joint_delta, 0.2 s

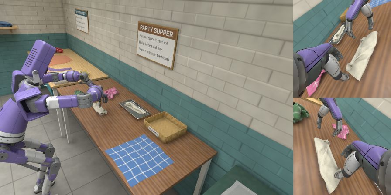R joints 131 38 -107 94 84 -41 23, 597 -62 88, -1 4 -100, 77 63 1, 66, tips 15 6 124, 21 87 125, 4 88 125, -12 88 121. L joints 106 43 -71 91 76 -60 7, 609 110 87, -1 -4 -100, -77 64 -2, 62, tips 15 -8 124, 21 -85 125, 4 -85 125, -12 -86 122. Torso joints 343. Base. Camera -12 -1414 937, 57 68 -46, 79 -61 7

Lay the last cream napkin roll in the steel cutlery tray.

R512494488546397476689499t500500500i500500500m500500500r500499500 L495516496554430491643501t500500500i500501500m500501500 B500500500
